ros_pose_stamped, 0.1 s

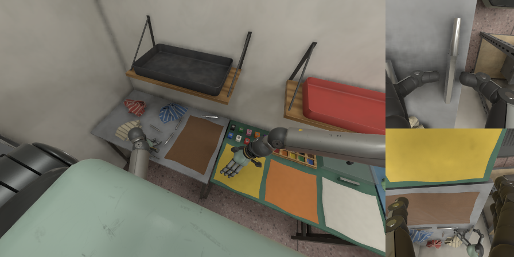R 462 -41 107, 0 34 -94, -100 0 0, 126, tips 0 -75 145, 23 74 147, 0 74 147, -23 74 147. L 359 422 2, 3 0 -100, -100 2 -3, 26, tips 0 23 129, 23 -101 131, 0 -21 130, -23 -101 131. Base. Head 23 54. Camera 121 29 806, 53 22 -81, 39 -92 0
right_pose: {position: {x: 0.4624, y: -0.0411, z: 0.1073}, orientation: {x: -0.696, y: 0.696, z: 0.123, w: 0.124}}
right_gripper: {position: 0.1261}
right_thumb: {thumb_x: 0.0000, thumb_y: -0.0753, thumb_z: 0.1451}
right_index: {index_x: 0.0230, index_y: 0.0736, index_z: 0.1467}
right_middle: {middle_x: 0.0000, middle_y: 0.0736, middle_z: 0.1467}
right_ring: {ring_x: -0.0230, ring_y: 0.0736, ring_z: 0.1467}
left_pose: {position: {x: 0.3593, y: 0.4221, z: 0.0023}, orientation: {x: -0.700, y: 0.714, z: -0.011, w: 0.010}}
left_gripper: {position: 0.0260}
left_thumb: {thumb_x: 0.0000, thumb_y: 0.0227, thumb_z: 0.1290}
left_index: {index_x: 0.0230, index_y: -0.1007, index_z: 0.1309}
left_middle: {middle_x: 0.0000, middle_y: -0.0210, middle_z: 0.1302}
left_ring: {ring_x: -0.0230, ring_y: -0.1007, ring_z: 0.1309}
base: {forward: 0.0000, left: 0.0000, turn_left: 0.000}
head: {pan: 0.397, tilt: 0.950}

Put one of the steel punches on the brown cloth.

right_pose: {position: {x: 0.4624, y: -0.0412, z: 0.1073}, orientation: {x: -0.696, y: 0.696, z: 0.123, w: 0.124}}
left_pose: {position: {x: 0.3593, y: 0.4220, z: 0.0021}, orientation: {x: -0.700, y: 0.714, z: -0.011, w: 0.010}}
left_gripper: {position: 0.0242}
left_thumb: {thumb_x: 0.0000, thumb_y: 0.0206, thumb_z: 0.1290}
left_index: {index_x: 0.0230, index_y: -0.1027, index_z: 0.1289}
left_middle: {middle_x: 0.0000, middle_y: -0.0200, middle_z: 0.1302}
left_ring: {ring_x: -0.0230, ring_y: -0.1027, ring_z: 0.1289}
head: {pan: 0.395, tilt: 0.948}
